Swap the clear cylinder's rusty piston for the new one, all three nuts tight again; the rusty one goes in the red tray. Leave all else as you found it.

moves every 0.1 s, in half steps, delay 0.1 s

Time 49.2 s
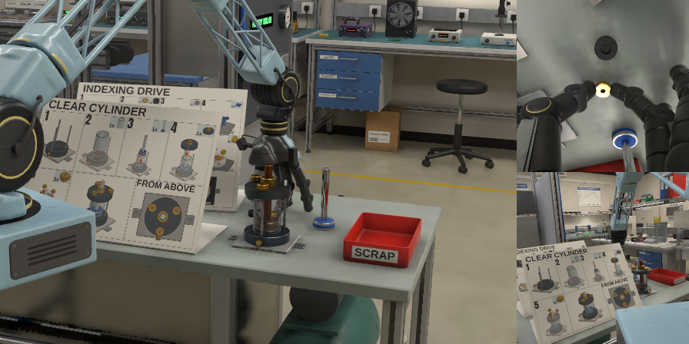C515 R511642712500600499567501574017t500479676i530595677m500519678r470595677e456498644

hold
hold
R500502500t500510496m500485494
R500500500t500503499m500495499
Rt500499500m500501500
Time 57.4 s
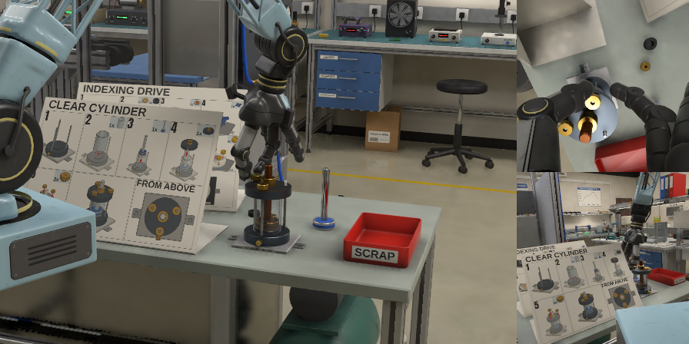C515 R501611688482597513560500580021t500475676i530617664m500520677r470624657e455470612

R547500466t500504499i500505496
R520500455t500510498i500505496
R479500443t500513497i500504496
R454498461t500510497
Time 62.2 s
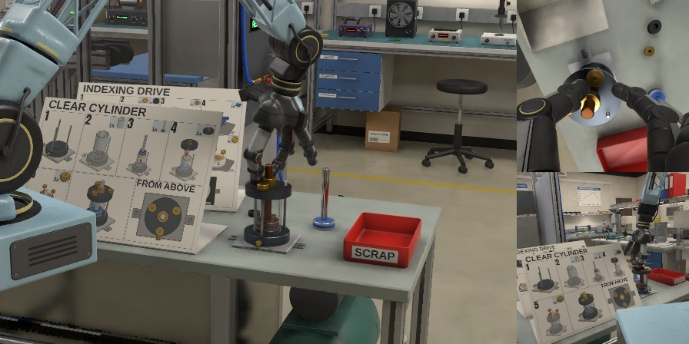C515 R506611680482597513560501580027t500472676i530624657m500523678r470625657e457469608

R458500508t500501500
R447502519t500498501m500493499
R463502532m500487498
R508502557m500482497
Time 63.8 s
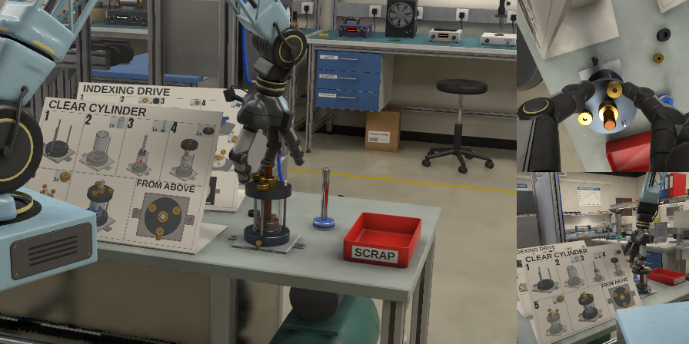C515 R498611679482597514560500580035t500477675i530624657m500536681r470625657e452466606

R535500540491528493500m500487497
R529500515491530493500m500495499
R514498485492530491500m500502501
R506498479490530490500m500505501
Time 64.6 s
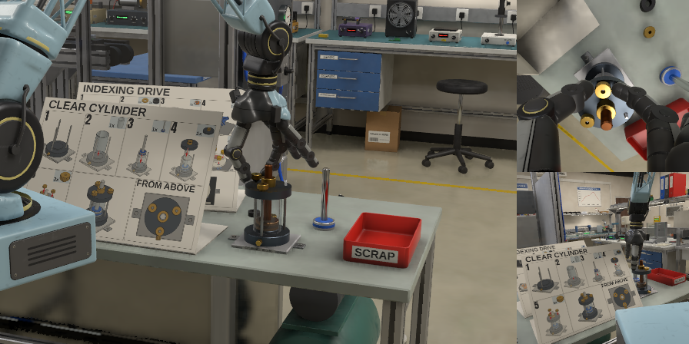C515 R502611682496600506585500553024t500475676i530624657m500522678r470625657e444467615

R498500503489524494500
hold
hold
hold
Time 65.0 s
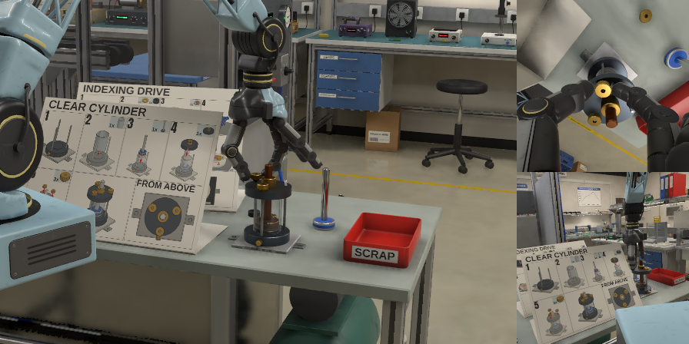C515 R502611682500600500592500538024t500475676i530624657m500523678r470625657e439468620

Rt500503500m500497500
Rt500505500m500496500
Rm500496500
Rt500501500m500499500
Rt500504498i500497503m500492497r500497503
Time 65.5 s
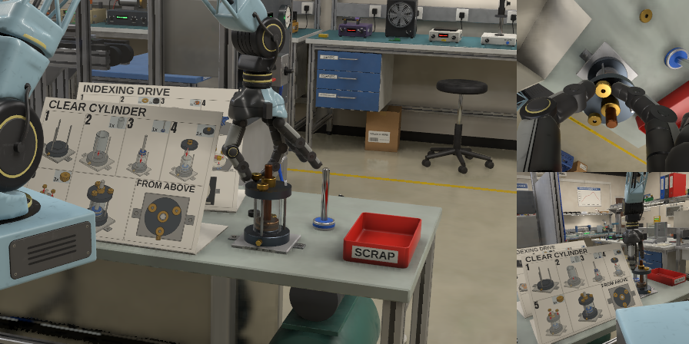C515 R502611682500600500592500538020t500478676i530624657m500521678r470625657e439468620

Rt500509496i500493506m500484494r500493506
Rt500512495i500493506m500480492
Ri500492506r500492506
R500498500t500512495i500492506m500480492r500492506
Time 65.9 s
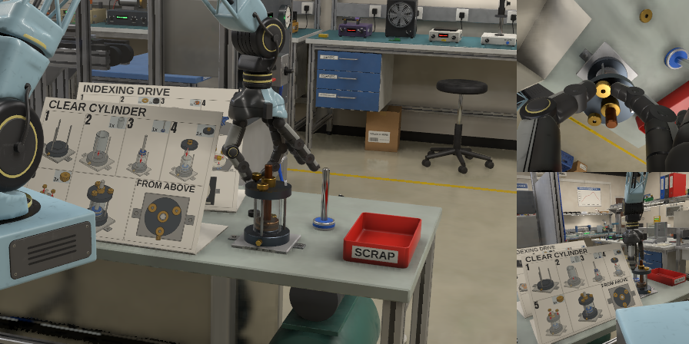C515 R502611682500600500592500538017t500479675i530619661m500520678r470619662e439468620

Rt500512496i500492506r500492506
R500496500500496500500i500492505r500492505
R500496500500490500500i500492505r500492505
R500498500500480500500i500492505r500492505
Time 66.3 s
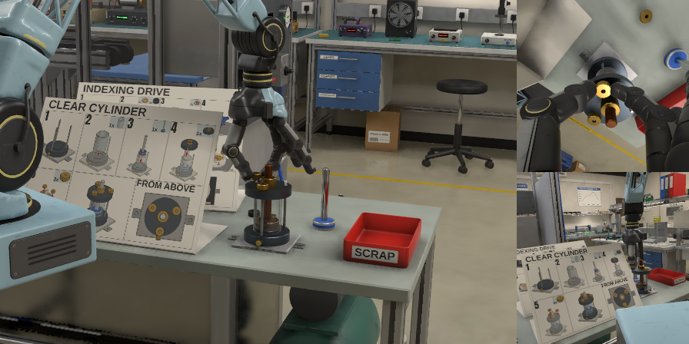C515 R502611682500600500592500540017t500480675i530609669m500519677r470609669e439468620

R500498500500468500500i500492505r500492505
R500498500500462500500i500492504r500492504
R501498498500460500500
R498500499500466500500
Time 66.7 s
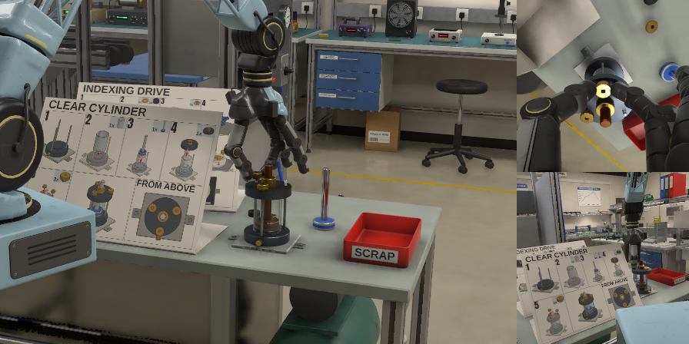C515 R502610682500600500583500556017t500480675i530601674m500519677r470601674e440467619

R500498500500476500500i500496502r500496501
R500494500500486500500
R500492500
R498482499500500500500
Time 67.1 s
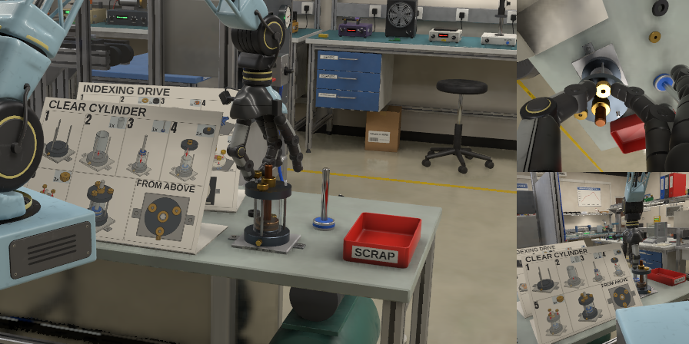C515 R502610682500600500570500571017t500480675i530595676m500519677r470595676e442467617

R498468499500506500500
R499444494500514500500
R494426488500522500500
R494426475500526500500
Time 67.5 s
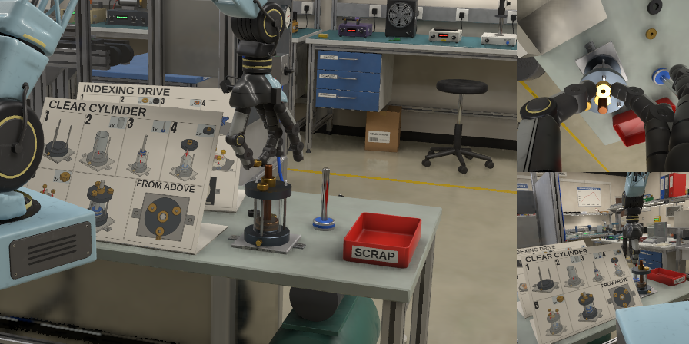C515 R502602682500600500575500567017t500480675i530594677m500519677r470594676e440465614

R493448457499526502500
R504484440499532502500
R516516424500540500500
R534542415500548500500
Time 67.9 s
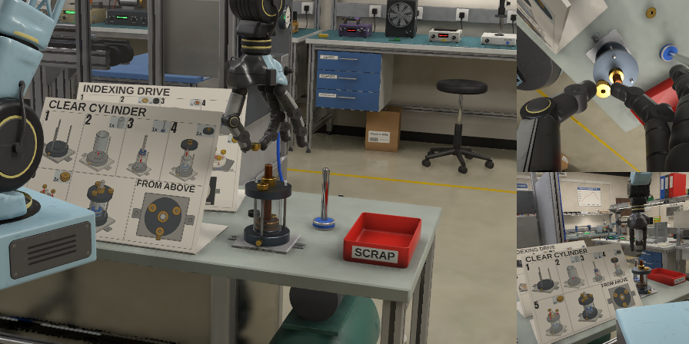C515 R502594672500600500587500550017t500480675i530594677m500519677r470594676e434459607

R548558416499554502500
R559568422499556502500
R563572430500558500500
R562576434498558499500
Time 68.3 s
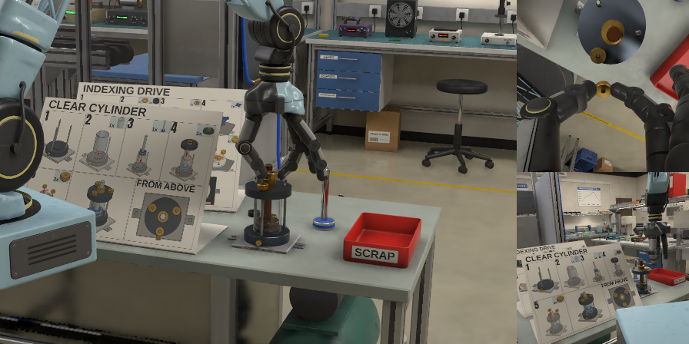C515 R510604658499600500598501519017t500480675i530594677m500519677r470594676e439460606

R563582442498556499500
R557590453500552497500
R550598463501548498500
R537598473501542498500
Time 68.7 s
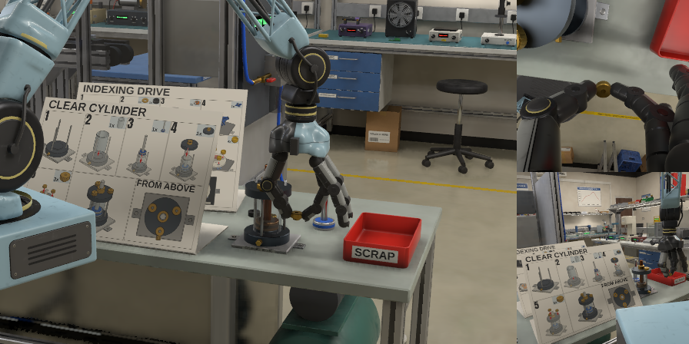C515 R524623645499600499597500475017t500480675i530594677m500519677r470594676e450468614

R524592483501532498500
R512574491500522497500
R502552497500512497500
R499530502
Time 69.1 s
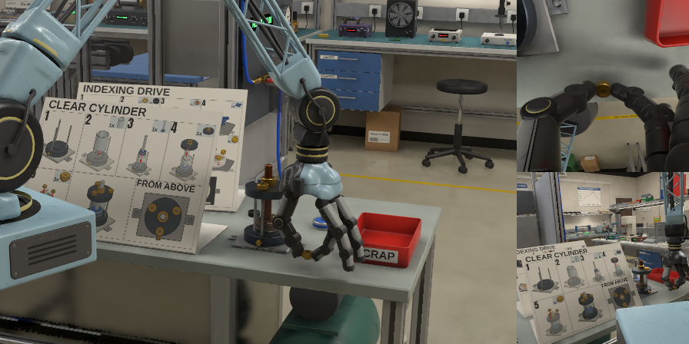C515 R528640642499600499590500455017t500480675i530594677m500519677r470594676e460479621

R499512502
hold
R500502500500500500500
hold
Rt500509497m500485494
R500500500t500503499m500495498
Rt500499500m500501500
hold
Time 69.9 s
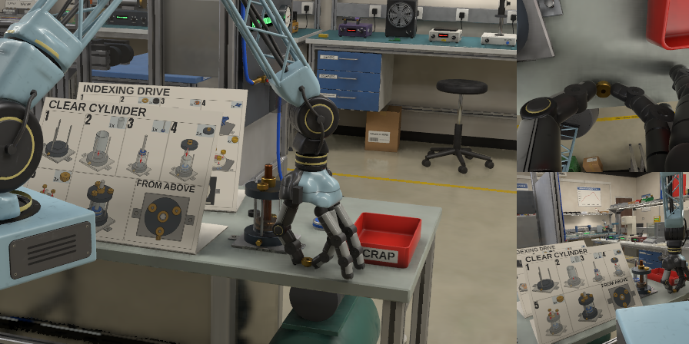C515 R528642642500600500589500455017t500480675i530594677m500520678r470594676e462481622

Rt500499500
Rt500498500m500500499
Rt500496500i500502499m500502500r500502499
Rt500494500m500504500
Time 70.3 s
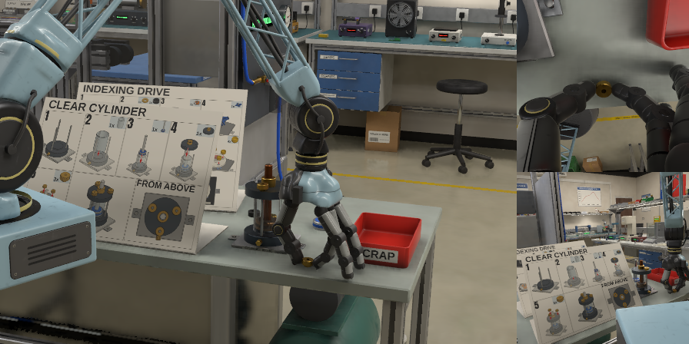C515 R528642642500600499589500455021t500478675i530594677m500522678r470594676e462481622

R500496500t500494500
R498482499t500494500m500502500
R494464501501498498500t500498500i500509496r500509496
R477448510504494498500i500517490r500518490
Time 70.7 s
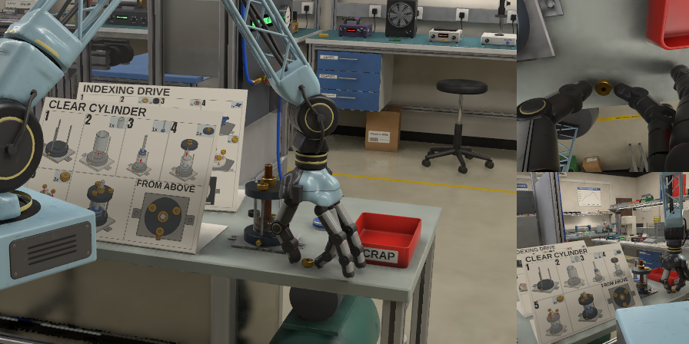C515 R528641642500600499589500455030t500472675i530596676m500525678r470596675e461480622

R458436521504488498500i500520487r500517490
R441428533507480498500i500518487m500501500r500515490
R434422539507474498500i500513490r500511492
R435418543510474497500i500509493r500509494
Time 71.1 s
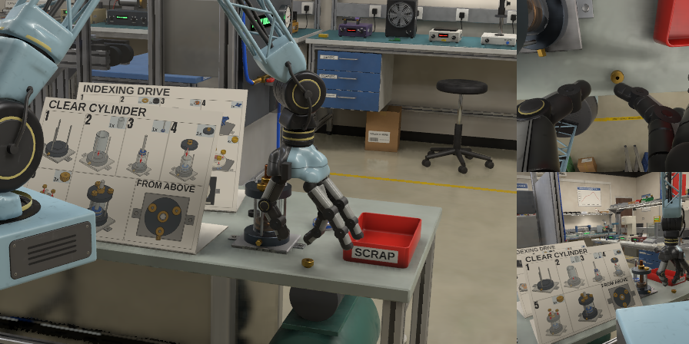C515 R521629646502600503592500462030t500472675i530615664m500525678r470613665e452471616

R443416547508476499500r500507495
R451422546506480499500r500504497
R461432546504486501500r500502498
R472458539
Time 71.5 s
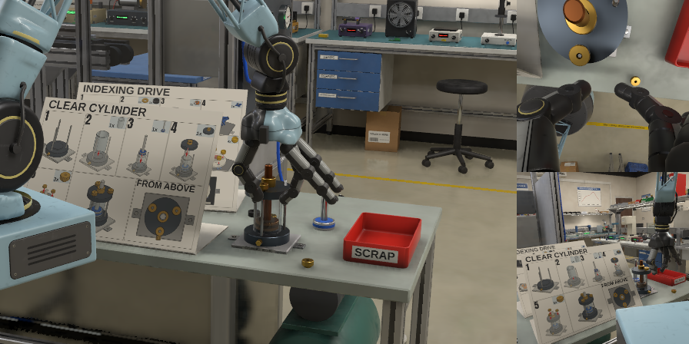C515 R509613655503600509598499478031t500472675i530624657m500526678r470624658e439461607

R482484529
R492510517r500502498
R497524508r500503497
R499520502
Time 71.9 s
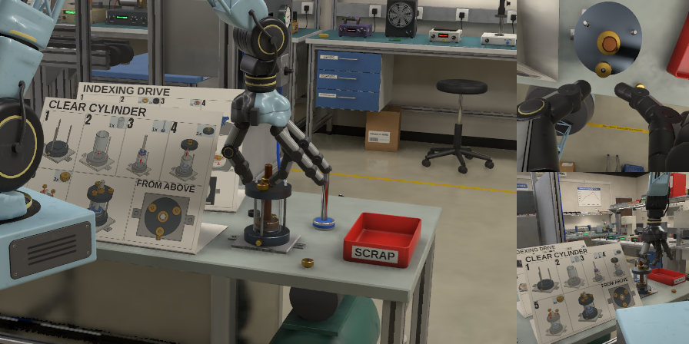C515 R505608661502599510598500481031t500472675i530624657m500526678r470622659e435459606

hold
Rr500504496
hold
hold
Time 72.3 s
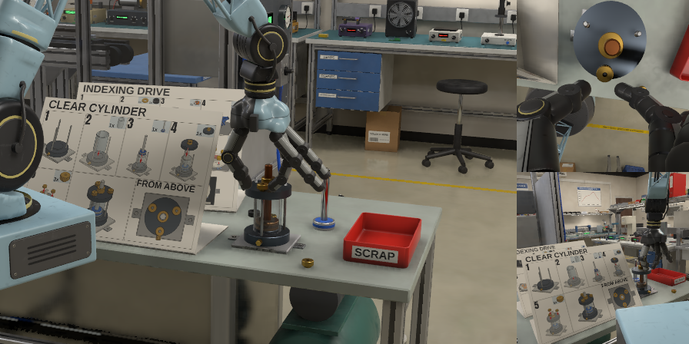C515 R504611661502599510598500481031t500472675i530624657m500526678r470622659e437460607

R483500502t500502500m500497500r500503498
R469500507t500501500m500498499
R477500523t500505499i500496503m500491498r500499500
R499500537t500501501i500501500m500499501r500501499
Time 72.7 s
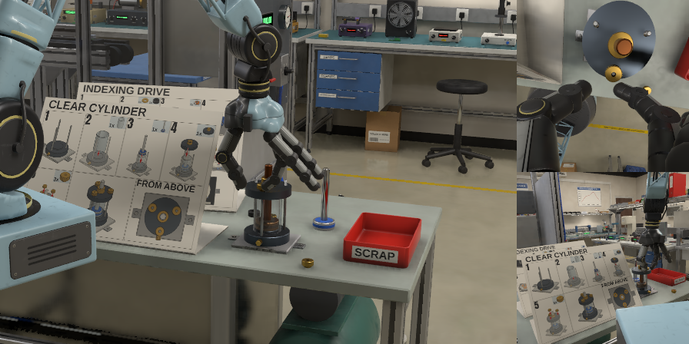C515 R500611662502599510598500481028t500473675i530624657m500524677r470624658e435459607

R509502547t500501500i500501500m500497500
R507502559t500505499i500497503m500489497r500496503e500518533
R530506536t500503499i500493506m500487497r500493506
R557504501t500503499i500494505m500484496r500492506
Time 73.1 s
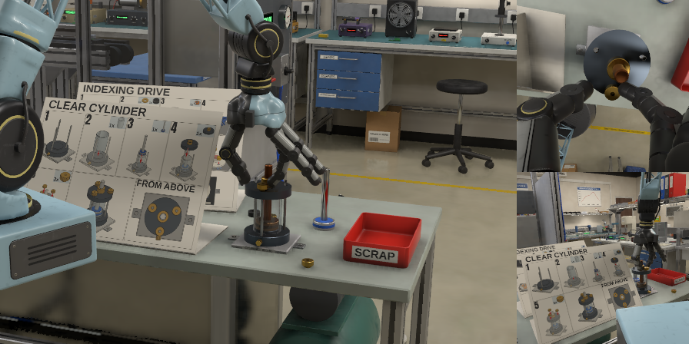C515 R503611671502600510598500480030t500476675i530622659m500529679r470622659e435462611

R554500473t500503499i500498502m500490497r500493505
R524498463t500498502i500510491m500504502r500507495
R507500449t500501501i500510491
R506504441i500507494
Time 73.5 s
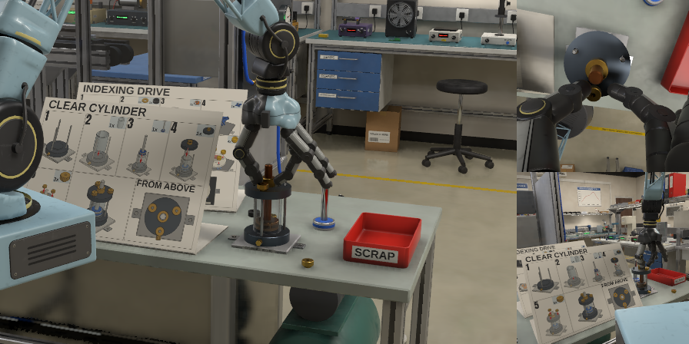C515 R509610668501599510598501481025t500470677i530620661m500518677r470620661e439464612

R474508462t500508499
R434508497t500511498
R435502528
R476498540t500502499
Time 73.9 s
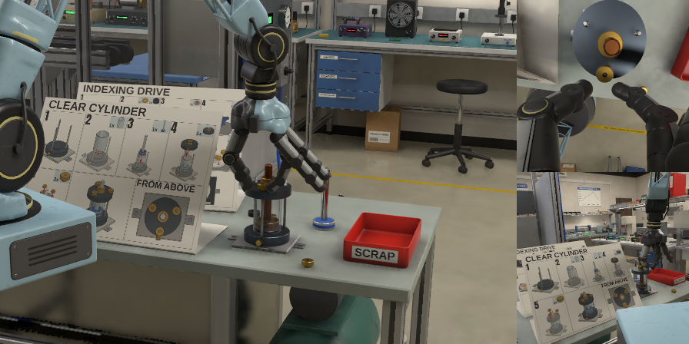C515 R504611661501599510598501480025t500474677i530625657m500522678r470624658e436460608

R506502548t500499500
R508502555
R530502533m500490497
R558500500m500486497
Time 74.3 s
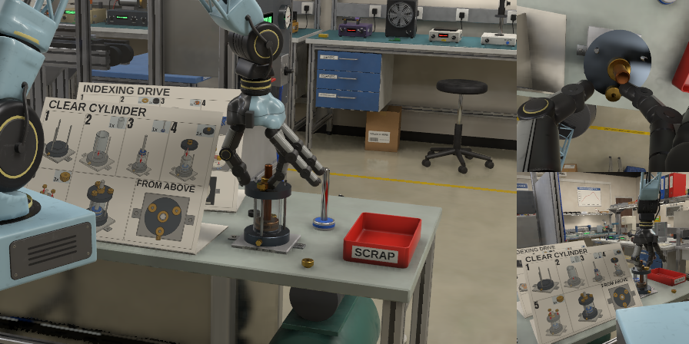C515 R502611671502600510598500480032t500476676i530625657m500531680r470624658e435462612

R555500475m500490497
R524500463m500498500
R507500449m500502501
R503502444t500507498
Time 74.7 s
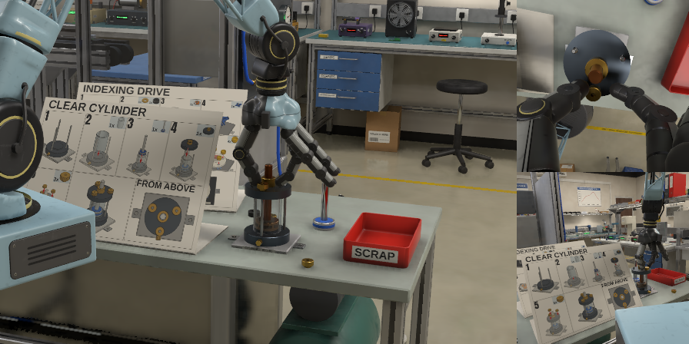C515 R509610667501599510598501481029t500467678i530624657m500520677r470624658e439464612

R473502463t500512497
R434502497t500515496
R439500526t500508498m500501500
R477498543t500501500
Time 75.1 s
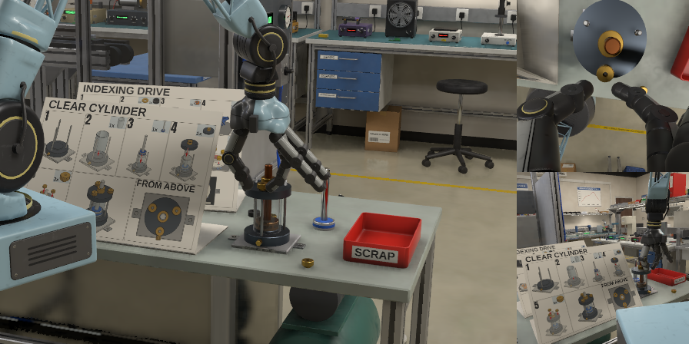C515 R502611662502599510598500481023t500476675i530624657m500522678r470624658e436460607

R505502549t500498501
R508502555m500495499
R531502532m500489497
R560500498m500486496
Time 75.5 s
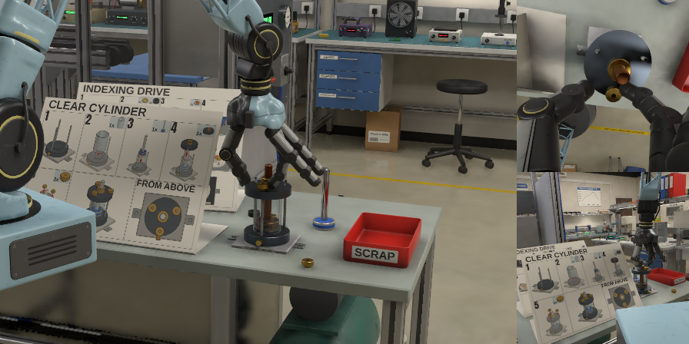C515 R502611671502600510598500480032t500476676i530624657m500531680r470624658e435462612

R555500475t500499500m500490497
R523500464m500498500
R507500449m500502501
R503502441t500507498
